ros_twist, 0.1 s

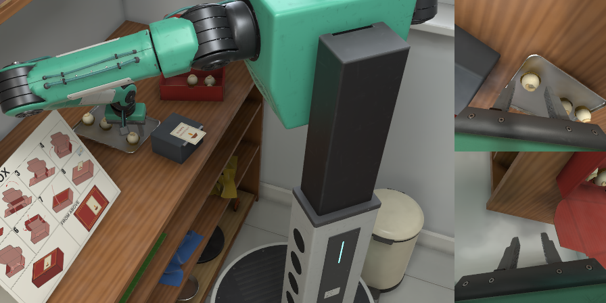R 601 -82 976, 75 10 -65, -10 99 4, 38. L 405 395 874, 25 -10 -96, 40 92 1, 52. Base. Camera -883 567 1999, 68 -25 -69, -35 -94 -1

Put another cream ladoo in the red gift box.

right_twist: {linear: {x: 0.000, y: 0.000, z: 0.000}, angular: {x: 0.00, y: 0.00, z: 0.00}}
right_gripper: {position: 0.038}
left_twist: {linear: {x: 0.024, y: -0.001, z: -0.087}, angular: {x: -0.03, y: 0.03, z: 0.01}}
left_gripper: {position: 0.052}
cmd_vel: {linear: {x: 0.000, y: 0.000}, angular: {z: 0.00}}
